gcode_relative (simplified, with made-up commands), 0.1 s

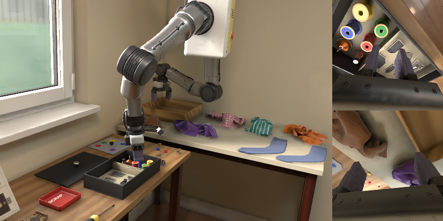R 291 -312 198, 0 0 -100, -62 -78 -1, 94. L 213 331 96, -11 -4 -99, -36 93 0, 33. Base. Camera -171 1535 638, 22 -94 -26, -97 -24 6

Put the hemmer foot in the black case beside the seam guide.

T2 G91 G1 X-7.3 Y-21.5 Z0.0 A0.2 B-0.5 C1.0 S32.6
